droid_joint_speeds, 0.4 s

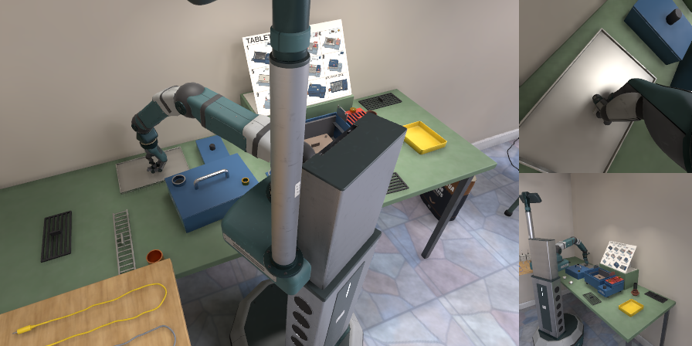R joints -7 74 56 51 126, 719 98 20, 30 52 -80, -39 -70 -60, 0, tips 46 63 108, 21 47 122, 5 41 112. Torso joints 650. Base. Camera -328 499 960, 52 -51 -69, -72 -69 -3

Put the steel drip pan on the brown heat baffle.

[0.00, 0.03, -0.02, -0.01, 0.00, 1.00, -0.017, 0.000, 0.004, 0.000, 0.000, 0.000, 0.000, 0.000, 0.000, 0.000, 0.000, 0.000, 0.000]
